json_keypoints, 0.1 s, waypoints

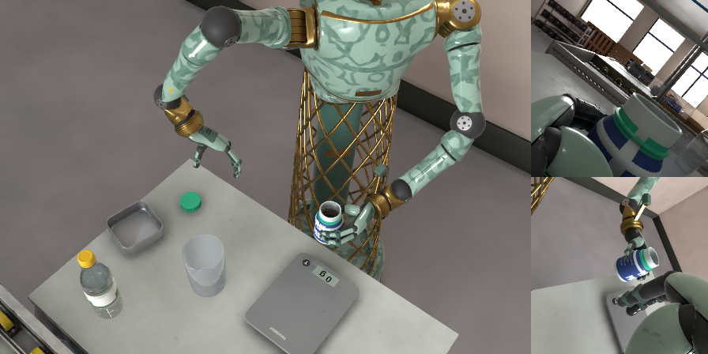R 248 -362 194, 17 -6 -98, 33 94 0, 81, tips 13 -7 104, 18 85 106, 3 86 106. L 363 -132 112, -17 -98 -9, -98 17 0, 50, tips 12 -9 104, 17 -71 105, 3 -72 105. Camera 1086 -331 1182, -63 6 -78, 10 99 -1
{"right": {"points": [227.0, -355.0, 311.8, 231.3, -409.3, 193.7, 264.4, -314.3, 194.1], "thumb": [12.5, -7.5, 104.0], "index": [17.8, 85.3, 105.5], "middle": [3.3, 86.3, 105.7]}, "left": {"points": [384.0, -13.9, 122.7, 328.8, -125.6, 112.3, 397.7, -137.7, 112.2], "thumb": [12.3, -9.2, 104.3], "index": [17.5, -71.5, 104.9], "middle": [3.1, -71.9, 104.7]}}

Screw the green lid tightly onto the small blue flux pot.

{"right": {"points": [205.3, -412.5, 276.0, 198.3, -463.3, 156.4, 232.4, -368.6, 156.5], "thumb": [12.5, -7.6, 104.7], "index": [17.7, 86.4, 105.5], "middle": [3.3, 86.1, 105.7]}, "left": {"points": [384.0, -14.7, 122.6, 336.0, -127.6, 112.4, 390.5, -137.2, 112.3], "thumb": [15.1, -41.5, 97.2], "index": [16.9, -50.9, 102.2], "middle": [3.4, -58.9, 102.3]}}
